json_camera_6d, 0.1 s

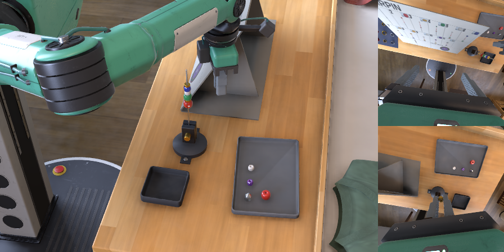R 65 -84 1310, 3 72 70, 18 68 -71, 13. L -5 -390 1381, 3 72 70, -16 69 -70, 110. Camera 1901, -3 -72 -70
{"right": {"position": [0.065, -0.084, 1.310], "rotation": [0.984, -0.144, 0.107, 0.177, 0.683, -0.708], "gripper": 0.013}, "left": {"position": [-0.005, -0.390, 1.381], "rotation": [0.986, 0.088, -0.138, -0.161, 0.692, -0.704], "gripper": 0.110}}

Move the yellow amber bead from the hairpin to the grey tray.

{"right": {"position": [0.095, -0.044, 1.338], "rotation": [0.983, -0.151, 0.102, 0.178, 0.682, -0.710], "gripper": 0.009}, "left": {"position": [-0.006, -0.390, 1.381], "rotation": [0.986, 0.088, -0.139, -0.161, 0.692, -0.704], "gripper": 0.110}}
